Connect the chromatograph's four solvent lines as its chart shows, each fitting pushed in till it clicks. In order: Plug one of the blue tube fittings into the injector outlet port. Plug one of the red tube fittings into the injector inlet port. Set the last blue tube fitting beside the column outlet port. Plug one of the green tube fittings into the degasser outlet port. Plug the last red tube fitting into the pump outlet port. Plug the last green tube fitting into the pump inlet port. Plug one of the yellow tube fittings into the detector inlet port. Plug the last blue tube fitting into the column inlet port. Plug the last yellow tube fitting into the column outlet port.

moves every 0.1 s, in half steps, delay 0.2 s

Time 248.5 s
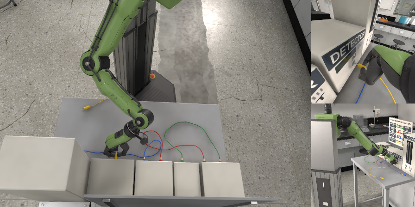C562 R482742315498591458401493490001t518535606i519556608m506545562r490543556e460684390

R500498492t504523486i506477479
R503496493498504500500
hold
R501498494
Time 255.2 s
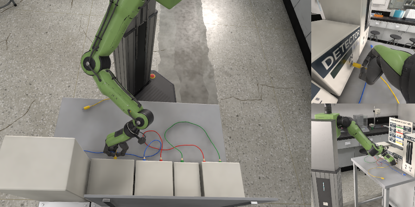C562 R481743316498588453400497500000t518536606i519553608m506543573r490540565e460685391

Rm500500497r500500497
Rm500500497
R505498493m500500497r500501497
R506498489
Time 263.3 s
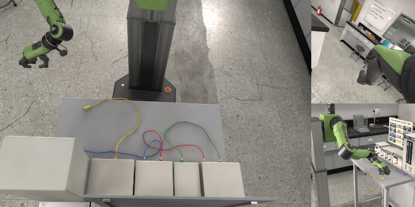C562 R389715400475596487410472466015t518526606i517568608m506544574r490540566e392654479

R512512437512464503500
R516512439511464505500
R518512440510464507500
R519514441510464507500
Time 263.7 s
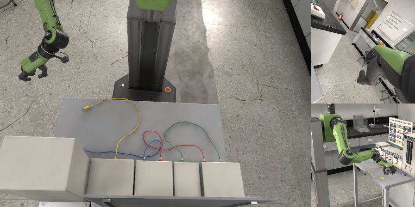C562 R391718387476597490422475442015t518526606i517568608m506544574r490540566e398667477

R522518440509464509500
R525518439508464511500
R527520438508466511500
R529520439507466512500
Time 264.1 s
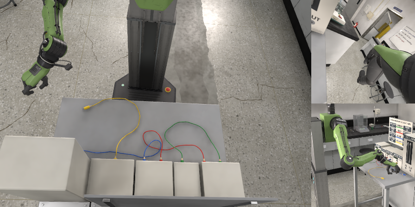C562 R395721375473596491441476423015t518526606i517568608m506544574r490540566e407680472

R532522438509466513500
R534524439508466515500
R536526438508466515500
R538526438507466517500
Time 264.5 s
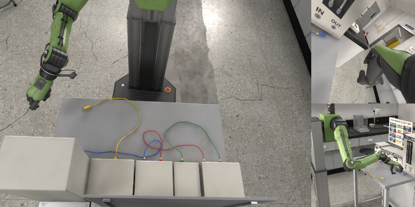C562 R402726360467594490467478408015t518526606i517568608m506544574r490540566e421693460

R541526437506466516500
R542526436506466516500
R544526437507468519500
R545526437507468519500
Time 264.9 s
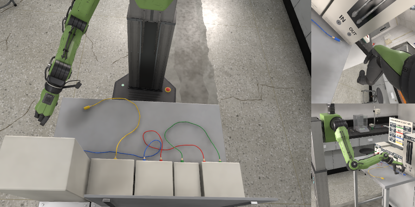C562 R409731349460591486490481402015t518526606i517568608m506544574r490540566e430697452

R547528438507468519500
R549526439507468519500
R551526440506468520500
R549524444506470520500
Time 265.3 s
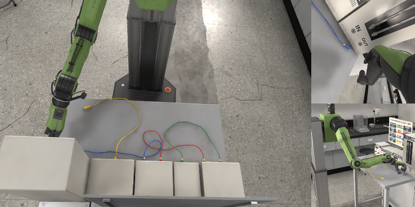C562 R417736335452585481515486402015t518526606i517568608m506544574r490540566e441700441

R546524449505472518500
R543520456504478515500
R536516466505482513500
R525510474504486511500
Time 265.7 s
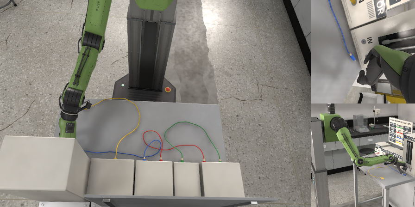C562 R428742322444578472539495408015t518526606i517568608m506544574r490540566e452698428

R517506484502490505500
R511504490501496503500
R507502494499498502500
hold
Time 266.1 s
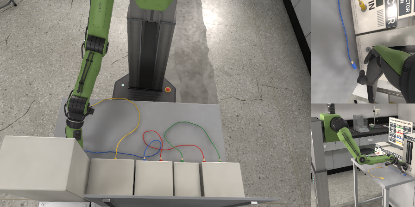C562 R432744317442576469547500412015t518526606i517568608m506544574r490540566e455697424

R502500501500500500500
hold
hold
hold
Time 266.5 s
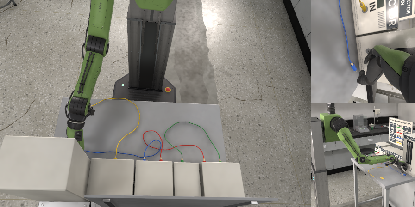C562 R433744316442575468548500412015t518526606i517568608m506544574r490540566e455697424

hold
hold
R499502502
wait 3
R501512503
R503524508
